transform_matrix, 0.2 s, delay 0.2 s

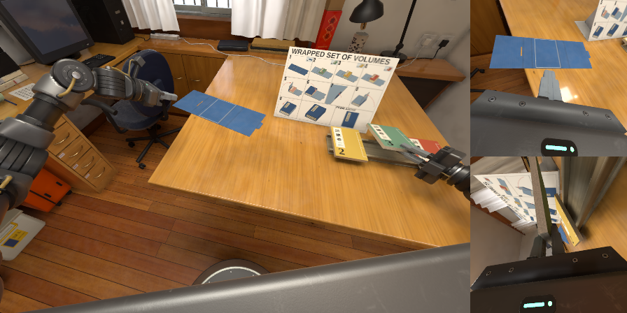R 442 -637 98, 92 35 -16, -20 9 -97, 11. L 739 151 175, 51 -65 -56, -78 -62 0, 0. Base. Camera 125 -10 542, 62 -8 -78, -13 -99 0
right matrix: 0.329 -0.204 0.922 0.442 -0.932 0.088 0.352 -0.637 -0.153 -0.975 -0.161 0.098; gripper: 0.011
left matrix: 0.348 -0.784 0.514 0.739 -0.438 -0.621 -0.650 0.151 0.829 0.001 -0.560 0.175; gripper: 0.000
base: 0.000 0.000 0.000

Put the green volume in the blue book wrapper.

right matrix: 0.295 -0.210 0.932 0.487 -0.942 0.096 0.320 -0.556 -0.157 -0.973 -0.169 0.139; gripper: 0.000
left matrix: 0.349 -0.784 0.514 0.740 -0.438 -0.621 -0.650 0.151 0.828 0.001 -0.560 0.175
